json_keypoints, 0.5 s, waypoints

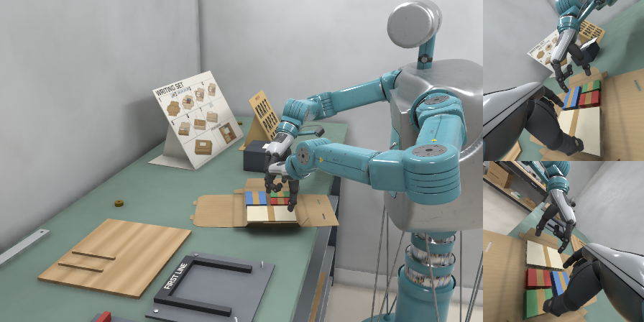R 474 123 65, 5 21 -98, 44 87 21, 49, tips 16 3 124, 15 90 125, 6 44 74. L 450 238 65, 12 -18 -98, -73 65 -21, 49, tips 15 -3 124, 15 -91 125, 6 -44 74. Base. Camera 336 1349 583, 18 -92 -35, -98 -19 -1
{"right": {"points": [468.1, 97.7, 181.9, 458.3, 92.7, 57.5, 488.9, 153.0, 71.8], "thumb": [15.6, 3.0, 124.4], "index": [15.3, 90.3, 125.4], "middle": [6.1, 43.9, 74.3]}, "left": {"points": [436.2, 260.1, 181.7, 425.2, 260.9, 57.3, 475.7, 216.0, 71.8], "thumb": [15.2, -3.2, 124.4], "index": [15.2, -90.7, 125.0], "middle": [6.2, -43.7, 74.1]}, "base": [0.0, 0.0, 0.000]}

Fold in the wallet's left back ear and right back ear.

{"right": {"points": [597.9, 107.0, 178.6, 573.2, 110.5, 56.2, 608.1, 168.6, 70.4], "thumb": [15.4, 2.9, 124.6], "middle": [6.1, 43.9, 74.4]}, "left": {"points": [561.4, 299.2, 179.0, 539.4, 286.3, 56.8, 593.0, 245.4, 70.9], "thumb": [15.4, -3.0, 124.5], "middle": [6.2, -43.7, 74.2]}, "base": [0.0, 0.2, 0.000]}
